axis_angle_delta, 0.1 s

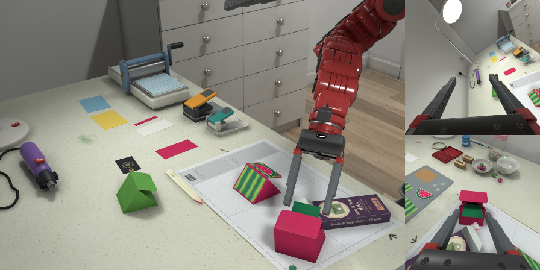R 637 81 74, 60 37 -71, 53 -85 0, 62. L 766 -24 466, 23 -90 -36, -84 0 -54, 80. Camera 1177 622 637, -45 -75 -48, -85 53 -4

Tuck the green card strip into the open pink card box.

right position: -0.2 -0.1 0.2; gripper: 6.3
left position: 0.0 0.0 0.0
